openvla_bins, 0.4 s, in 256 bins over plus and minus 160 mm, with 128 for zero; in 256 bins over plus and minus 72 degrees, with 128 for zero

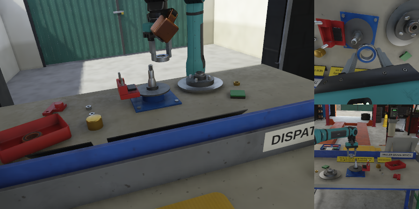R 16 -180 844, 9 91 41, 82 -30 48, 57. Camera 371, -8 -90 -42

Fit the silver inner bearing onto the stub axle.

106 134 136 126 115 122 109
